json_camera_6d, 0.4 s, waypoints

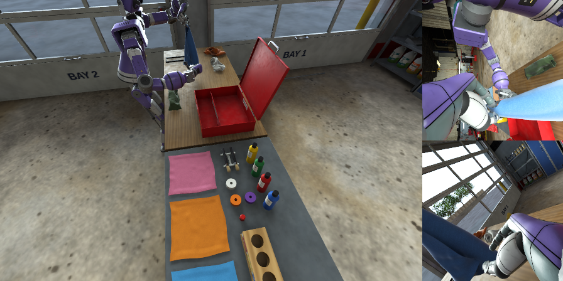R -135 -582 1367, -41 -50 76, 91 -33 27, 12, tips 15 27 124, 15 65 126, 6 43 74, -10 40 66. L -166 -840 1283, 59 79 18, 64 -59 48, 0, tips 15 -43 122, 21 -51 124, 6 -45 63, -10 -43 56. Base. Camera 1734, -2 -64 -76
{"right": {"position": [-0.135, -0.582, 1.367], "rotation": [-0.116, -0.798, -0.591, 0.906, -0.329, 0.266], "gripper": 0.012, "thumb": [0.015, 0.027, 0.124], "index": [0.015, 0.065, 0.126], "middle": [0.006, 0.043, 0.074], "ring": [-0.010, 0.040, 0.066]}, "left": {"position": [-0.166, -0.840, 1.283], "rotation": [-0.489, 0.169, 0.856, 0.644, -0.592, 0.485], "gripper": 0.000, "thumb": [0.015, -0.043, 0.122], "index": [0.021, -0.051, 0.124], "middle": [0.006, -0.045, 0.063], "ring": [-0.010, -0.043, 0.056]}, "base": [0.000, 0.000, 0.000]}

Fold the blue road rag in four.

{"right": {"position": [-0.144, -0.591, 1.372], "rotation": [-0.079, -0.808, -0.583, 0.963, -0.212, 0.164], "gripper": 0.012, "thumb": [0.015, 0.028, 0.124], "index": [0.015, 0.065, 0.126], "middle": [0.006, 0.043, 0.074], "ring": [-0.010, 0.040, 0.067]}, "left": {"position": [-0.166, -0.841, 1.283], "rotation": [-0.489, 0.169, 0.856, 0.643, -0.592, 0.485], "gripper": 0.000, "thumb": [0.017, -0.056, 0.116], "index": [0.020, -0.037, 0.117], "middle": [0.006, -0.045, 0.063], "ring": [-0.010, -0.042, 0.056]}, "base": [0.000, 0.000, 0.000]}
